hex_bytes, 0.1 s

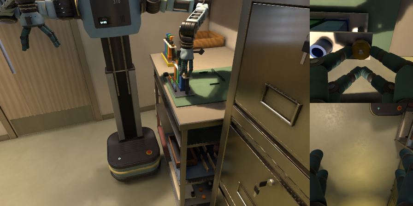R -515 193 857, 0 100 0, 97 0 22, 112, tips 19 -66 131, 19 66 131, -19 66 131, -19 -66 131. L 129 397 930, -9 100 -1, 16 0 -99, 21, tips 19 18 130, 19 -19 130, -19 -4 130, -19 5 130. Base. Camera 1402, -3 52 85, 100 6 0

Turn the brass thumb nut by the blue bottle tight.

8008008008008008000008008008008008008008008008008008008008017F37FF81B7FE8FEF24800800800800800800800800800800800800800800800
